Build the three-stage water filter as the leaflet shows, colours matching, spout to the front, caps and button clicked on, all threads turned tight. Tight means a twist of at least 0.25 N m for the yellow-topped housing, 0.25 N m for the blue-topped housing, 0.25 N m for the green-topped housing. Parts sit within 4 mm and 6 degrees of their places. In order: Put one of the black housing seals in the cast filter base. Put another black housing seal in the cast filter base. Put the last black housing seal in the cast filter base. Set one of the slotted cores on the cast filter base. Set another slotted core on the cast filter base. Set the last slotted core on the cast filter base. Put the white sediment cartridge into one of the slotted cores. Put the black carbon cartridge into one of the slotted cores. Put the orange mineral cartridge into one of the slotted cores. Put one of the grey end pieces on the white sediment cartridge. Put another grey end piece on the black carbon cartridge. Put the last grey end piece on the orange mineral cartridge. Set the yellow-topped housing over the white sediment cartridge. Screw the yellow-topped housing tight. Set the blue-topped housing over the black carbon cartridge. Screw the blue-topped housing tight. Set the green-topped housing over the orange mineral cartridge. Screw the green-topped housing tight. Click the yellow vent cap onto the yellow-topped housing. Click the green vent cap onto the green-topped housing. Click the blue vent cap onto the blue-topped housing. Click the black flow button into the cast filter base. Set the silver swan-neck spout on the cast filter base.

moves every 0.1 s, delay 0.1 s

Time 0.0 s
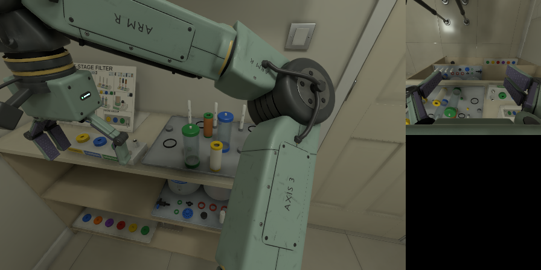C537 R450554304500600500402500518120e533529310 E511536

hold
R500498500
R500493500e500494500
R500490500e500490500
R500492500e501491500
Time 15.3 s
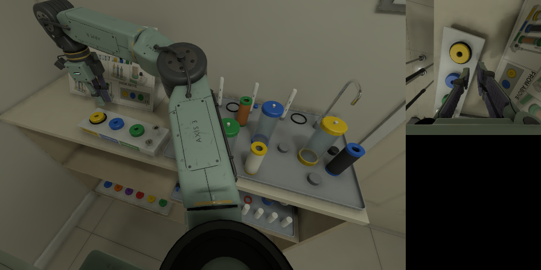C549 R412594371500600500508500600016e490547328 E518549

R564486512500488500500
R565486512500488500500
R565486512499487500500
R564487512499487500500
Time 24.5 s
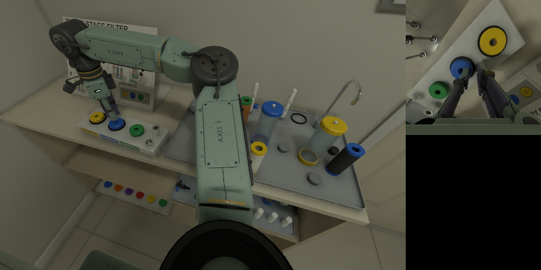C549 R421602361500600500457500590016e505549330 E518549

R524470502501498500500
R539475503500497500500
R554481505500495500500
R565485506499494500500
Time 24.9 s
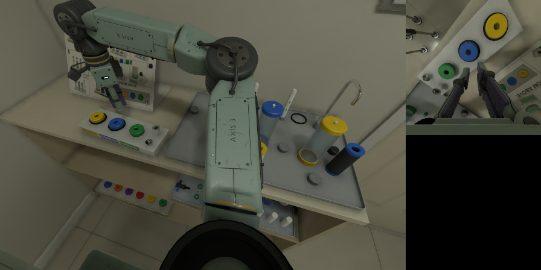C549 R432591362500600500454500589016e513544328 E518549

R570487506500494500500
R571488506500494500500
R571488505499494499500
R572489505499494499500
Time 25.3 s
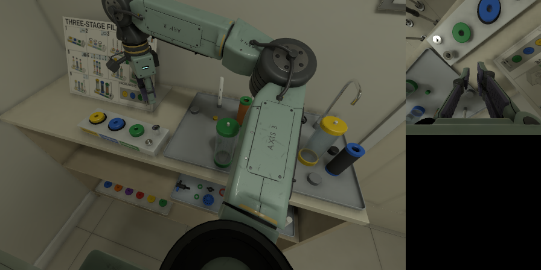C549 R460585364499600501447499585016e536543323 E518549

R571488506499494499500
R569489506499494499500
R569489506499494499500
R570489506500494500500
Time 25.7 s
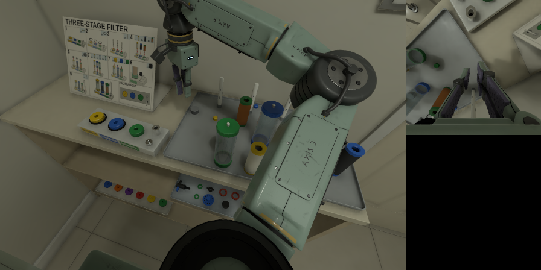C549 R489581367500600500440500580016e555544313 E518549

R570488505500494500500
R571488506500494499500
R569489506500494499500e521498476
R569489506500494499500e517488473
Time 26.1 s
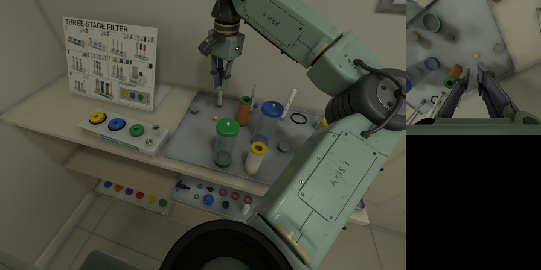C549 R518576369499600500433499574016e568546302 E518549

R571489506500494499500e514488475
R569490506500494499500e511495482
R571494506500494499500e510501487
R570496506500494499500
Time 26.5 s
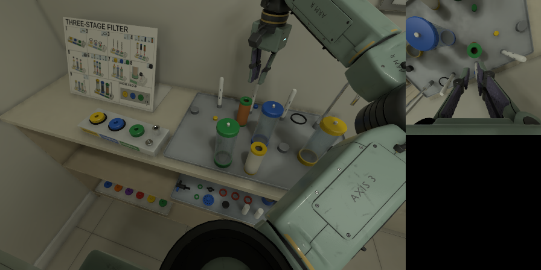C549 R546572371499600500427499568016e574543292 E518549

R572497506500494499500
R569499506500494499500
R560503505500495499500
R549510504500496499500
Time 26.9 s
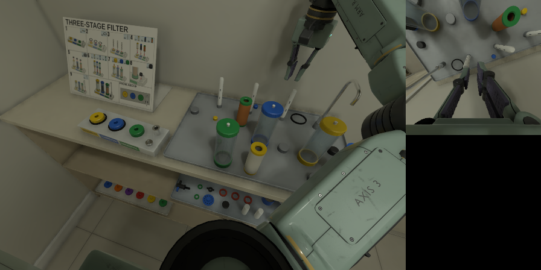C549 R575571374499600500421500562016e576544290 E518549

R533525504501497499500
R519542503
R508556502500499499500
R502561501
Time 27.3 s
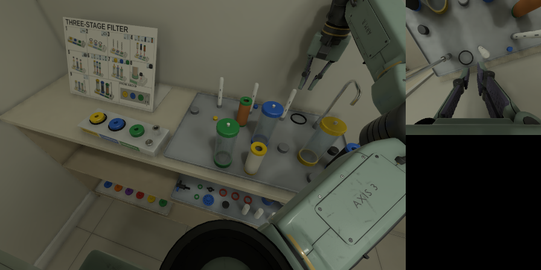C549 R587583375500600500419500559016e579549290 E518549

R500551501
R500536500
R499518500
hold
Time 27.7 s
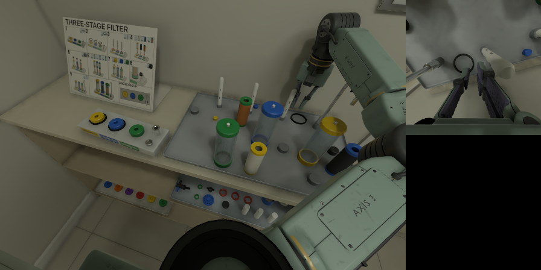C549 R588601375500600500419500559016e583559287 E518549

hold
hold
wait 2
Re498487497
Re496475494
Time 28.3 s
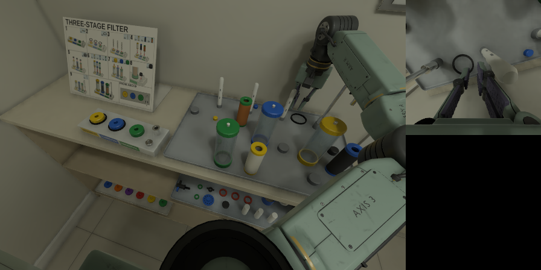C549 R587602375500600500419500559016e584560287 E518549

Re493467495
Re491467496
Re489468498
R500500500e487470499
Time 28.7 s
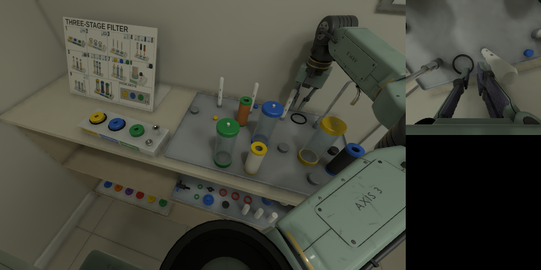C549 R587602375500600500419500559016e581548285 E518549

Re485470501
Re483472502
Re483474503
Re485480503
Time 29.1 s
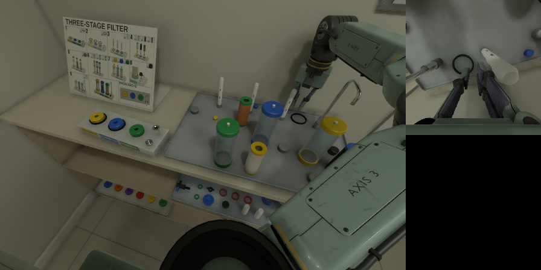C549 R587602375500600500419500559016e575536286 E518549

hold
hold
hold
R500508499
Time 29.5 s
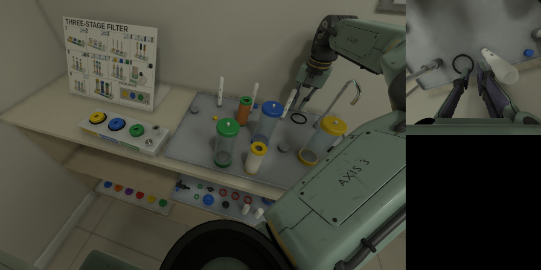C549 R587602375500600500419500559016e571531286 E518549

R500517498e510512497
R501523498e514519496
R501521499e514520497
R500518500e510517498
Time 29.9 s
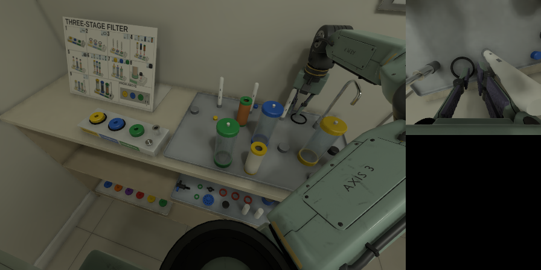C549 R588609374500600500419500559016e574535286 E518549

R500513501e507512499
R500507501e505510500
R500502501e504507500
R500501501e502505500
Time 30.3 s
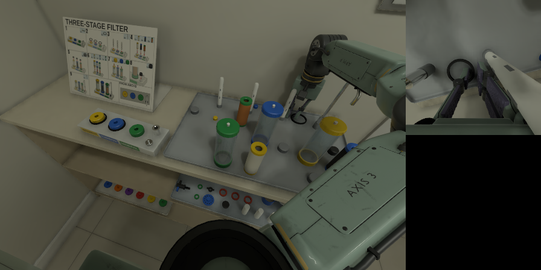C549 R588613375500600500419500559016e578541285 E518549

hold
hold
R501501501500500500492
R501501501500500500484
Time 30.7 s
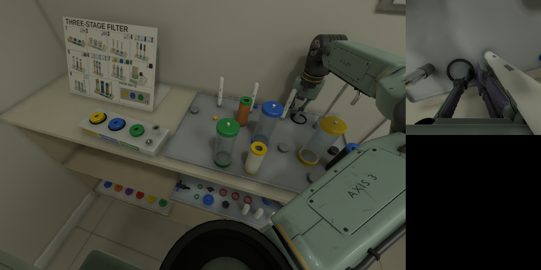C549 R588613375500600500419500559016e578542285 E518549

R500500500
hold
hold
hold
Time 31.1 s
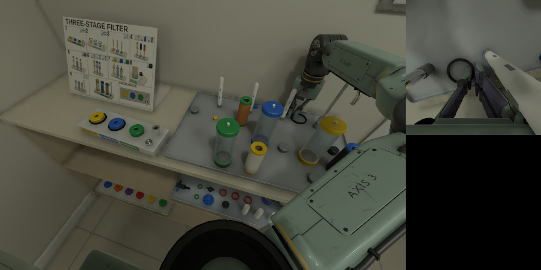C549 R588613375500600500419500559005e578542285 E518549

hold
hold
R500487500e502502499
R500472500e504505498
R500454500e503506499
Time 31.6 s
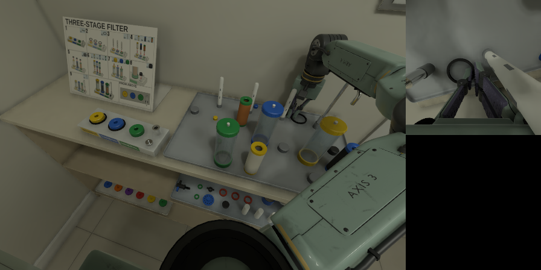C549 R588612375500600500419500558004e579542285 E518549

R500443500e497498503
R500437500
R497437499
R489449498
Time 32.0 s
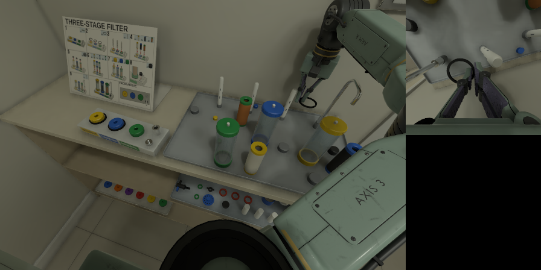C549 R588590375500600500419500559004e578541285 E518549

R479464497500499500500e492487501
R463480495500498500500e499494496
R449490492
R439497490499498500500e503499495
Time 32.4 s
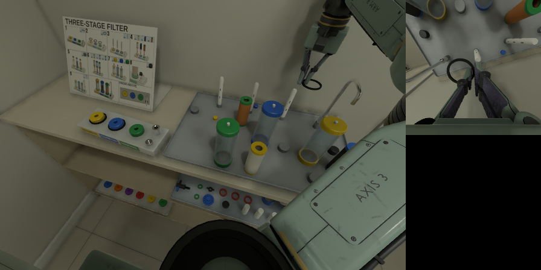C549 R579574373500600501418500558004e574535286 E518549

R434501489499497501500e503503498
R433504489499497501500
R432506489500498501500
R431507489500498501500e497507512
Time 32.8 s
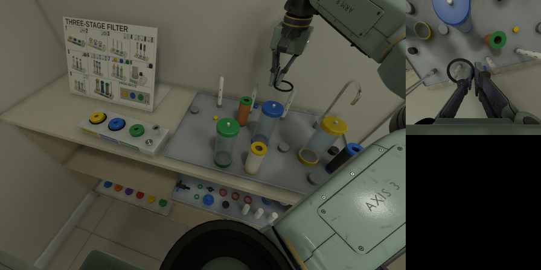C549 R554574369501600500416501555004e575534284 E518549

R433508489500497501500e496509517
R434509489499497501500
R432508489499497501500
R433508489e485509527
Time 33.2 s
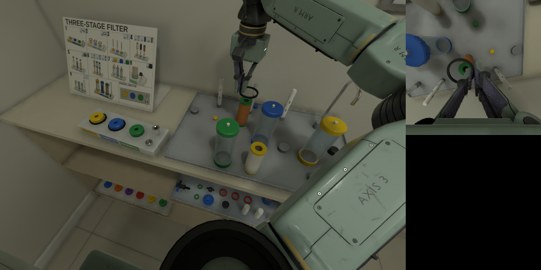C549 R530576365501600501415500552004e572536289 E518549

R432509489500498501500e482510530
R434509490500497501500
R434508489500497500500
R433508489500497501500e469506532
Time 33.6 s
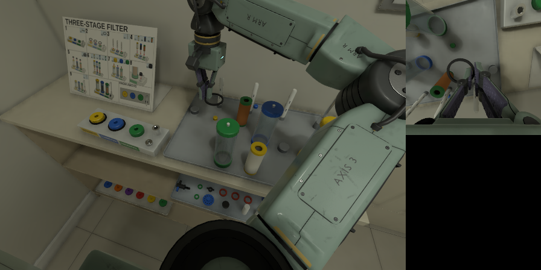C549 R499580360501600500413500549004e565537300 E518549

R434508489500497501500e466510534
R435508490e462506531
R434508489500498500500
R435508489500497500500
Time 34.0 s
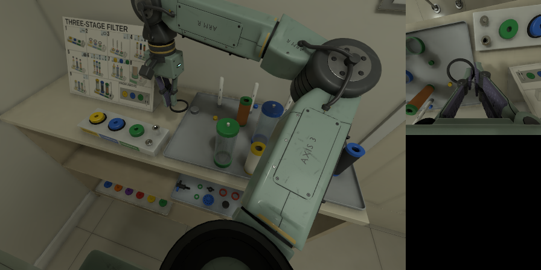C549 R475583356500600500411500546004e550539313 E518549

R437508490
R442509491501498501500
R452510492501498501500e463509516
R468512495e476518515
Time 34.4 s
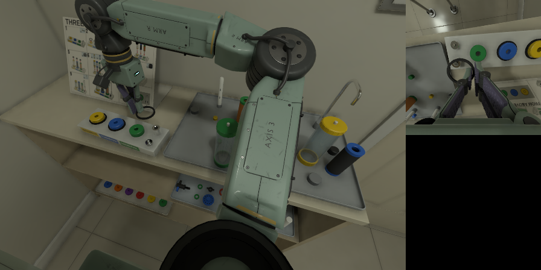C549 R449586351501600499410501543004e531538322 E518549

R483514498e488518511
R494510499
hold
hold
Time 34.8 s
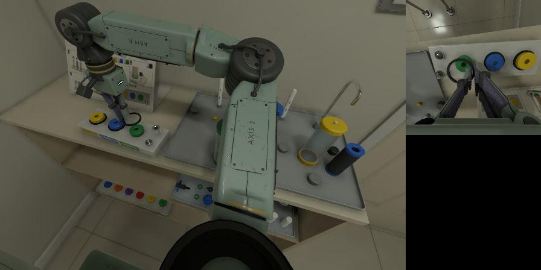C549 R437591349500600500409500542004e524544327 E518549

hold
R500509501
R500517501
R501520501
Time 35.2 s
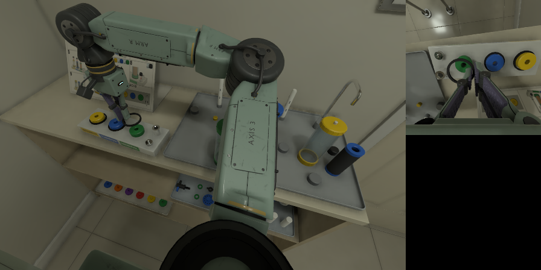C549 R437593350500600500409500542004e524544327 E518549

R501518501
R501514500
R500512500
hold
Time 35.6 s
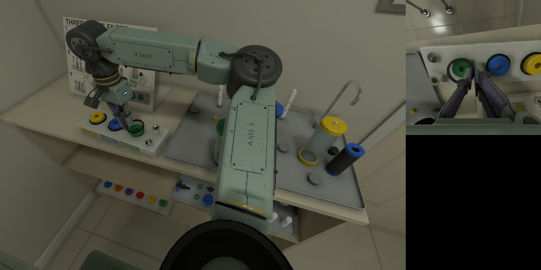C549 R438600350500600500409500542004e525548328 E518549

hold
R500500500
hold
R500500500500500500510
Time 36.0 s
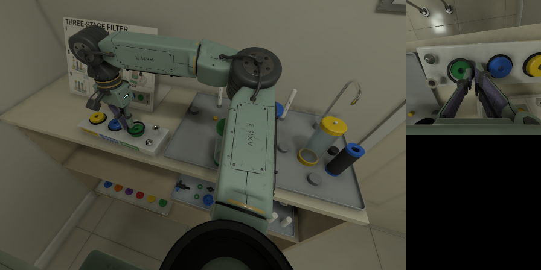C549 R438602350500600500409500542004e525549328 E518549

hold
hold
hold
hold
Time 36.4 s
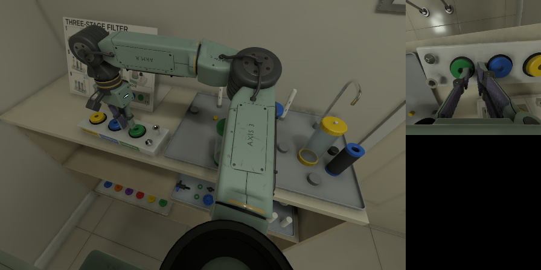C549 R438602350500600500409500542016e525549328 E518549

hold
R506489503
R513479507500500500516
R527473514
R540475520
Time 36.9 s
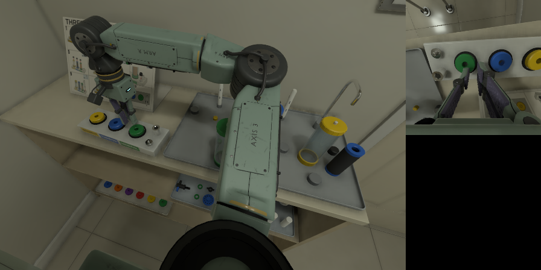C549 R441596352500600500409500542018e527547327 E518549

R551478525
R556480528
R557482529
R557483529
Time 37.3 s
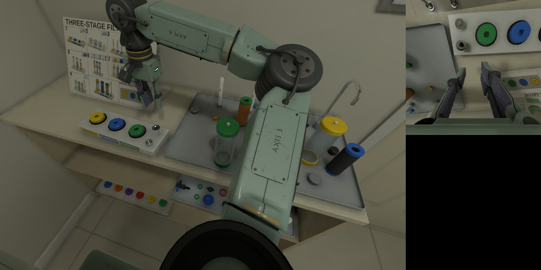C549 R462587362500600500409499542032e539545322 E518549

R557483529
R557482528
R557482528
R557483528
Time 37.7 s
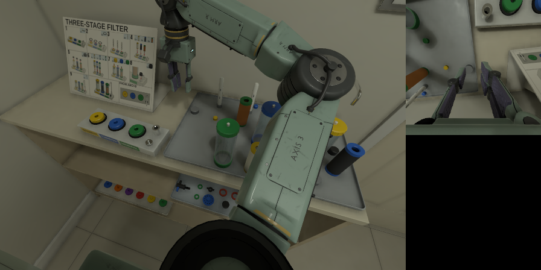C549 R485580374499600500409499542032e549545317 E518549

R556484529
R554486527
R547490523
R539496519
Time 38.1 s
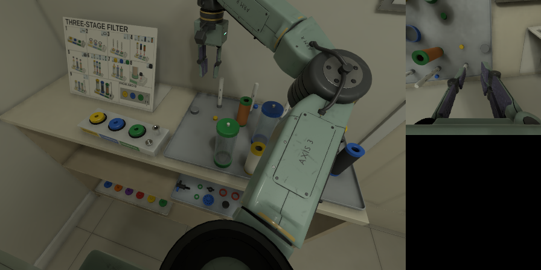C549 R508574385499600500409500542032e553544314 E518549

R523506513
R511513507
R503511502
R501505501
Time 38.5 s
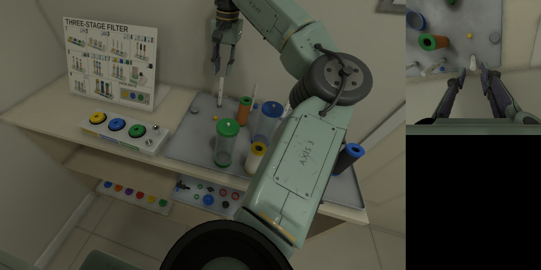C549 R517576390500600500409500542032e555545313 E518549

hold
R499500500
R499502500
R500509500
R501517500
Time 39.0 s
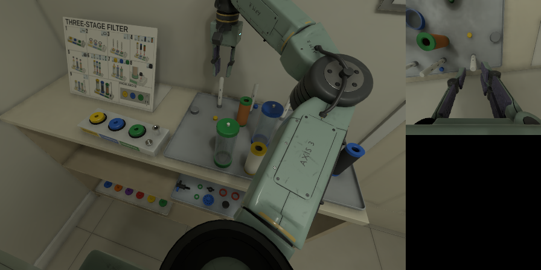C549 R517577390500600500409500542032e555545313 E518549

R501522501
R500523501
R500520500
R500515499
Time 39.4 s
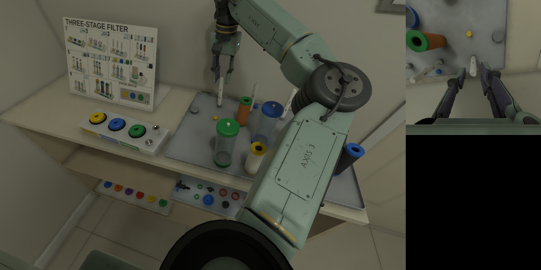C549 R517585390500600500409500542032e557549313 E518549

R500508500
hold
hold
R500499500500500500476
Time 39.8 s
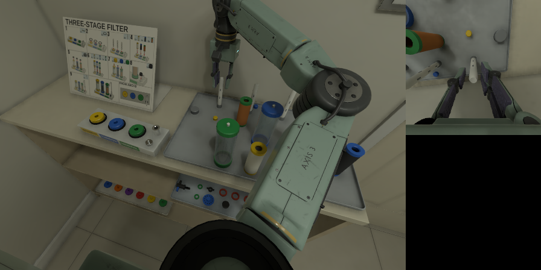C549 R517589390500600500409500542032e559551313 E518549

hold
hold
hold
hold
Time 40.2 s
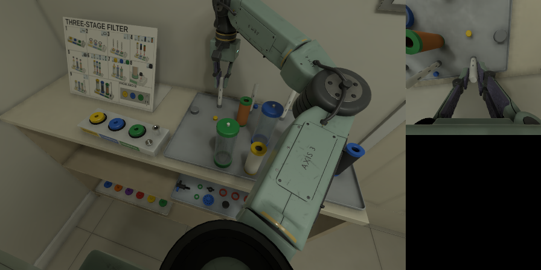C549 R517589390500600500409500542015e559551313 E518549

hold
hold
hold
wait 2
R500489500
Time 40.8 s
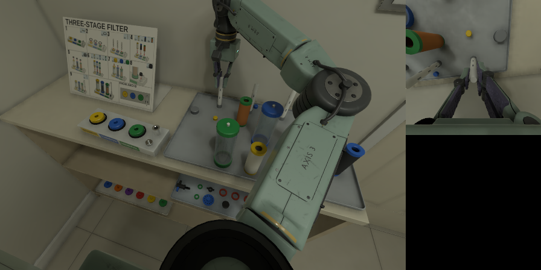C549 R517589390500600500409500542014e559551313 E518549

R498478499
R487477497
R475484494
R459489491
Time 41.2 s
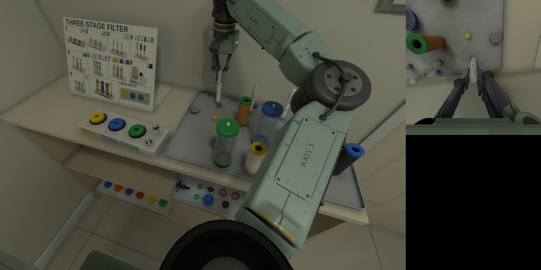C549 R514581389500600501409500542014e556548314 E518549

R446491488
R438492485499499500500
R435493485
R432493484
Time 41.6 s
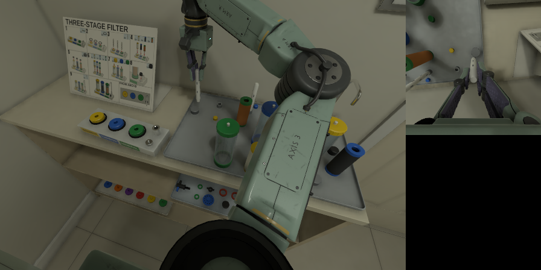C549 R492578384501600500409501541014e548545317 E518549

R432494484
R433494484
R433494485500499501500
R432494485
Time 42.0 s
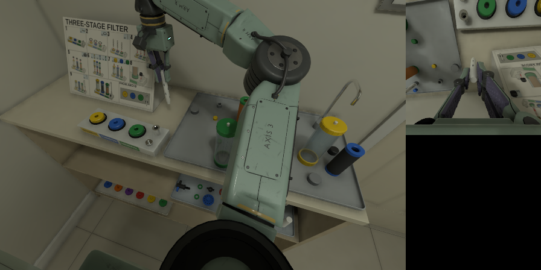C549 R467575378501600500409501541014e533542323 E518549

R434494485
R432493484
R433493484501499500500
R432494484
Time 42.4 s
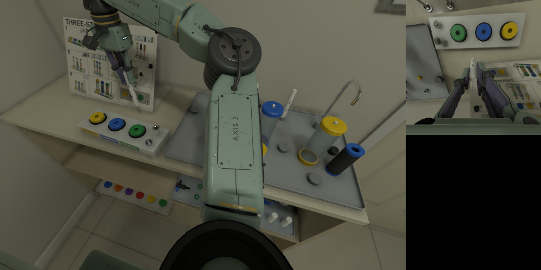C549 R440573372500600499408501540014e513540327 E518549

R434495484
R441497486
R451500488
R467505493501499501500
